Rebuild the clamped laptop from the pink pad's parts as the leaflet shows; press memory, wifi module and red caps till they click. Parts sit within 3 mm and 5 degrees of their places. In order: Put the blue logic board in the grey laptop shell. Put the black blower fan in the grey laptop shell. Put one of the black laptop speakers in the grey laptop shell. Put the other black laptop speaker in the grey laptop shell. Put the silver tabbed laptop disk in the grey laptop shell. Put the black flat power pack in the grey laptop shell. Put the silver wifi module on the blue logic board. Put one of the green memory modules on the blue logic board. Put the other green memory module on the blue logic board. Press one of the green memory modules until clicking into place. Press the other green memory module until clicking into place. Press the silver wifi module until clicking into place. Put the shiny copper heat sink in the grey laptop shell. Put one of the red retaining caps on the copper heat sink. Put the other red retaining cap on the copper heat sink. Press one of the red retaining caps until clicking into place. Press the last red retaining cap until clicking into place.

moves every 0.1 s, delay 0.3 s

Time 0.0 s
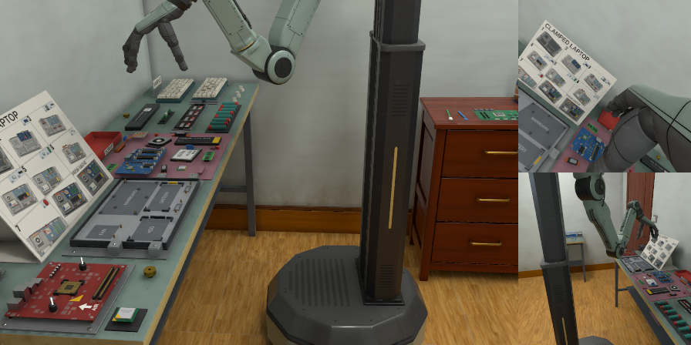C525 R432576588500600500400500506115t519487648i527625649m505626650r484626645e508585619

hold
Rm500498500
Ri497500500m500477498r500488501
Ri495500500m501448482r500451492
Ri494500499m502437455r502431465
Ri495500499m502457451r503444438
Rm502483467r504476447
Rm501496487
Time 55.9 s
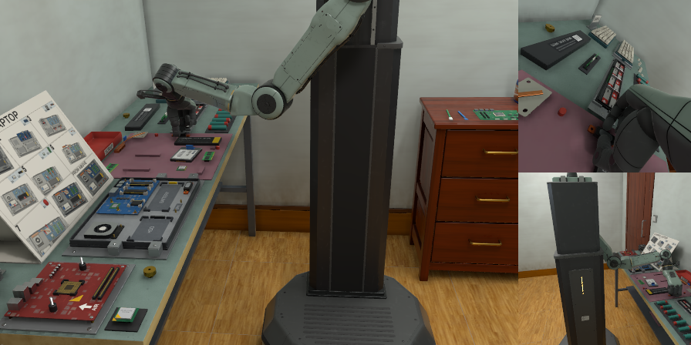C525 R429655673500600500518500598002t522539628i524569630m508552584r487548575e507608610

R500499500
R500497500m500501498r500501497
R500493500
R501489500
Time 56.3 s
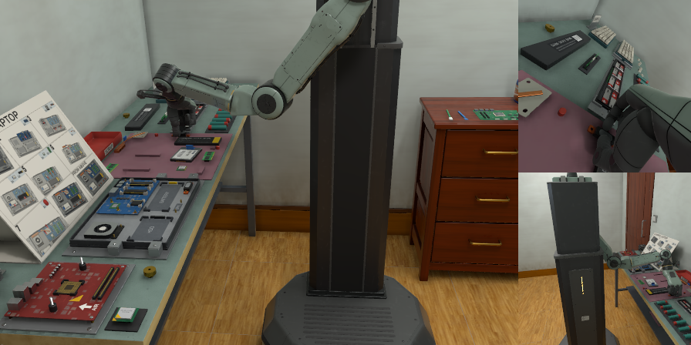C525 R429655673500600500518500598002t522539628i525569631m508552578r487549571e507608610

R501486500m500501499r500502499
R500484500
R500487500
R500493500
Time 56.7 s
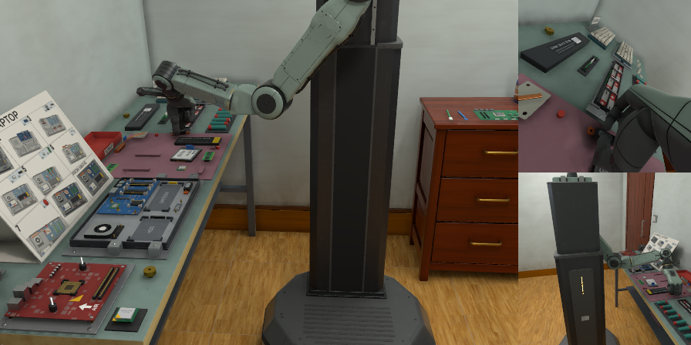C525 R428653673500600500518500598003t522539629i525569630m508553576r487550568e507608610

hold
R500500500
hold
R501497493500498500500
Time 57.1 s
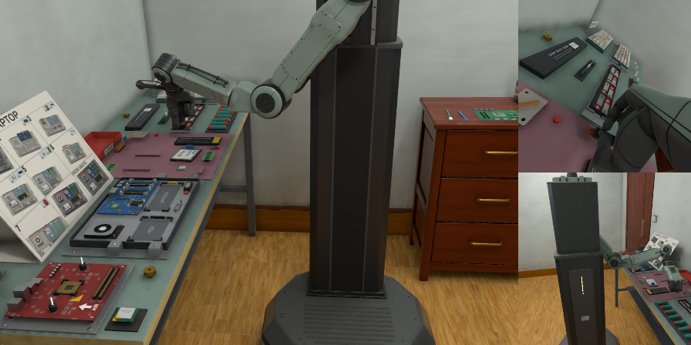C525 R429647673500600500518500598003t522539629i525569630m508554575r487552567e506607611

R503491481500494500500
R505489468500489501500
R506491456500485501500
R507493448499483501500
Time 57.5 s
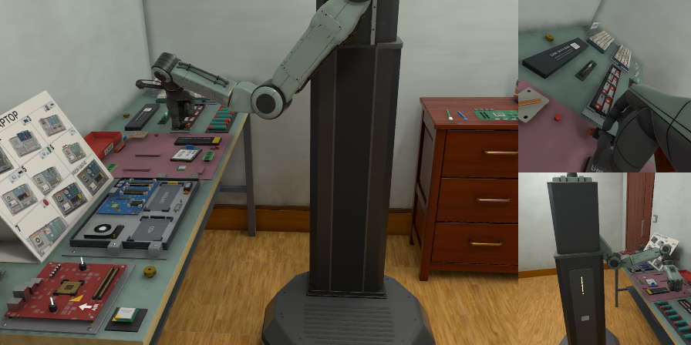C525 R429647672500600500516500599003t522539629i525569630m508554575r487552567e506608610

R508494442499481501500
R509496439499480501500
R509497438499479501500
R509498438498479501500
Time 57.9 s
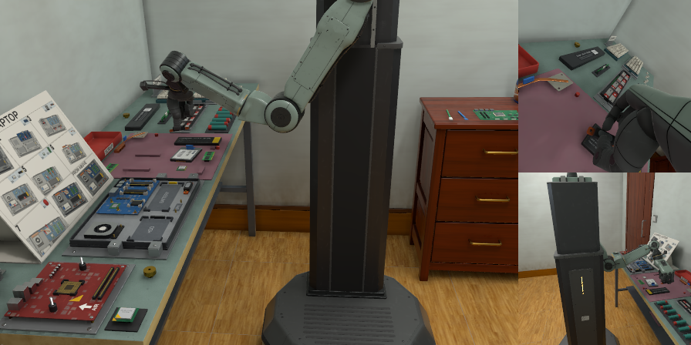C525 R431642651498600500492500600003t522539629i525569630m508554575r487552567e515615602

R509499438498479501500
R508500439498479501500
R508500439498479501500
R508500438497479501500
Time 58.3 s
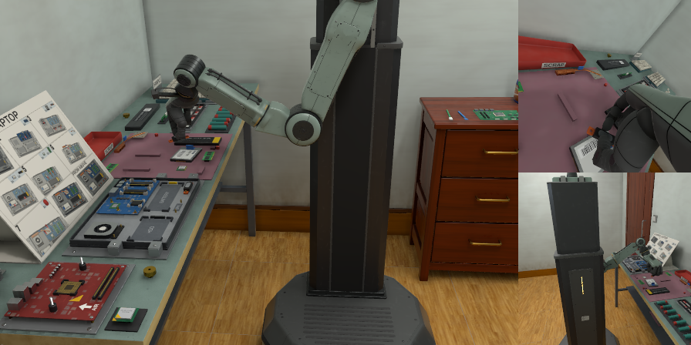C525 R434641627496600498465500594003t522539629i525569630m508554575r487552567e528621592

R508501437497479501500
R508501438498479501500
R508502438498479501500
R507503438497479501500
